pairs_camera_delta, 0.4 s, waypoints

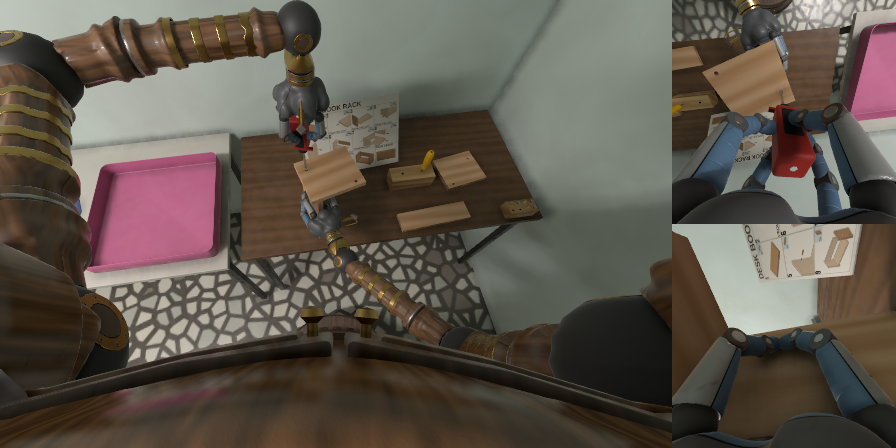R -92 -108 1021, -44 -80 41, -75 58 33, 16, tips 0 -19 175, 13 -10 174, -2 16 175, -16 7 174. L -91 -245 770, -9 38 92, -66 67 -34, 31, tips 0 23 177, 15 -12 173, -20 -28 177, -34 10 179. Base. Camera 1081, 0 -42 -91

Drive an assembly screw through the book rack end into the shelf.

R: position x=-1 y=+2 z=+2 rotation rx=-0.2 ry=+0.4 rz=-1.0 grip=-15 thumb thumb_x=-6 thumb_y=+28 thumb_z=-20 index index_x=-31 index_y=+30 index_z=-26 middle middle_x=+18 middle_y=-40 middle_z=-38 ring ring_x=+35 ring_y=-26 ring_z=-31 | L: position x=+4 y=+5 z=+9 rotation rx=-0.5 ry=-0.2 rz=+1.2 grip=-16 thumb thumb_x=+0 thumb_y=-32 thumb_z=-21 index index_x=-33 index_y=+13 index_z=-27 middle middle_x=+20 middle_y=+49 middle_z=-36 ring ring_x=+56 ring_y=-10 ring_z=-39 | base forward=+0 left=+0 turn_left=+0.0
